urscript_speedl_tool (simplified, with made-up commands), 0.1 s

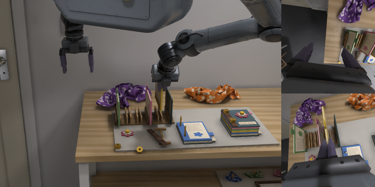R 85 558 1443, -8 79 61, 99 2 11, 6. L -236 505 1491, 5 100 5, 100 -5 -1, 94. Base. Camera 731, 0 38 93, 100 -1 0

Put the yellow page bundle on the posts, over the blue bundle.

right: speedl(in_tool([0.009, 0.088, -0.161, 0.59, -0.02, 0.46]), a=5)
right: rq_move(255)
left: speedl(in_tool([0.000, 0.000, 0.000, 0.00, 0.00, 0.00]), a=5)
left: rq_move(0)
set_base([0.000, 0.000, 0.00])
